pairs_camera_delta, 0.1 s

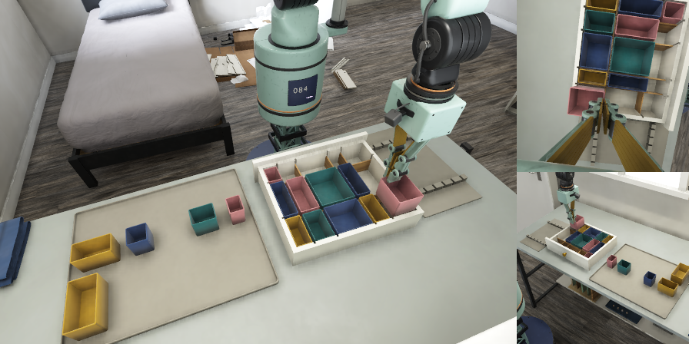R 345 3 746, 6 67 74, -29 -70 66, 2. Camera 713, -5 -66 -75

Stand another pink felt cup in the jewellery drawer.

position x=+1 y=+16 z=+18 rotation rx=-0.2 ry=+0.0 rz=+0.0 grip=-2
